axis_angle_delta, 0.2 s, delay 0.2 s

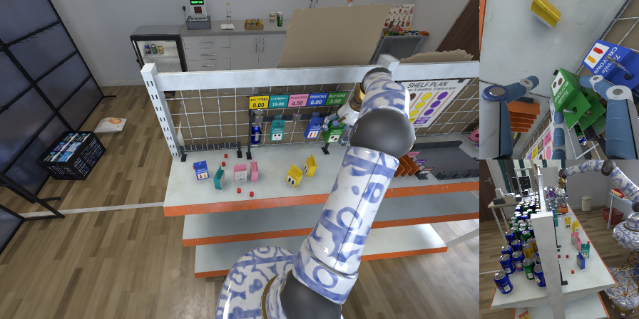R 590 -328 180, 25 -2 -97, 97 -3 25, 74, tips 0 -44 146, 39 22 147, -39 22 147. Base. Camera 19 142 682, 68 -8 -73, -11 -99 0

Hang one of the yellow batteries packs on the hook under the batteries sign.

position: -3.0 0.0 1.5; gripper: 7.4; thumb: 0.0 0.0 0.0; index: 0.0 0.0 0.0; middle: 0.0 0.0 0.0
base: 0.0 0.0 0.0
